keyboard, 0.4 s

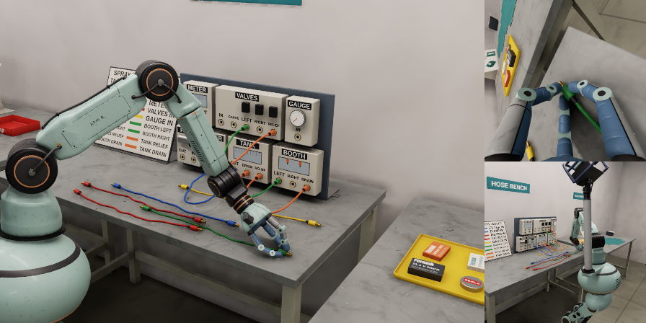R 117 731 1279, 65 62 -44, -51 79 35, 14, tips 0 -14 147, 14 6 147, -14 6 147. Base. Camera 748, 0 35 94, 100 -1 0

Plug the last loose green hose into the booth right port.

> x14 thumb 0 2 0 index 1 3 1 middle -1 3 1
